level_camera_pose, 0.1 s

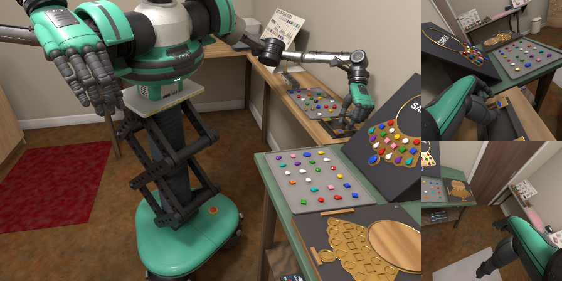R -197 179 428, 0 100 0, 73 0 -69, 96, tips 15 -12 123, 21 106 124, 4 106 125, -13 107 122, -28 104 102. L 438 487 819, -30 95 -8, -13 5 99, 16, tips 15 -25 124, 15 -68 125, 7 -44 75, -10 -40 66, -22 -39 60. Base. Camera 1334, -2 55 84, 100 4 0
R451545357500600500573500431096t500500500i500500500m500500500r500500500l500500500 L610622455470595492487505599016t500500500i500500500m500500500r500500500l500500500 B500500500

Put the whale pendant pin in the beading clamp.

L609623455470595492487505599016i500501500r500499499
